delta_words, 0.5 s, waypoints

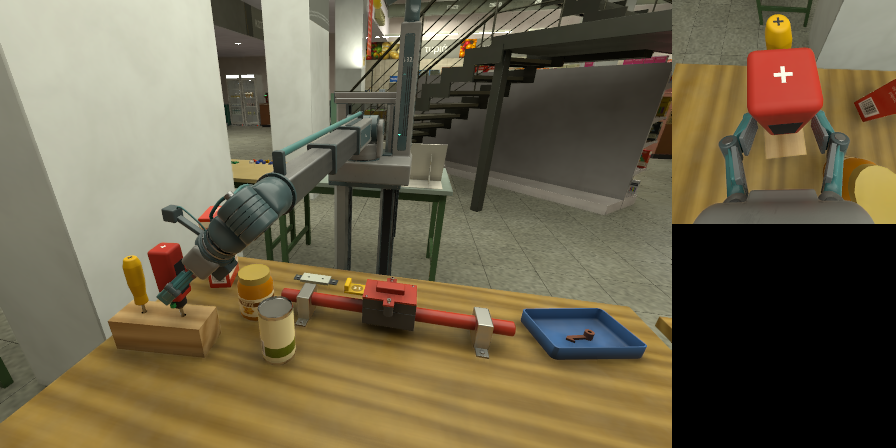R -298 338 512, -70 69 19, 20 -7 98, 67. Base. Camera 485, 0 39 92, 100 0 0

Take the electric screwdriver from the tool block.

R left 10 up 37 away 2 tipnear 9 ccw 3 tipright 37
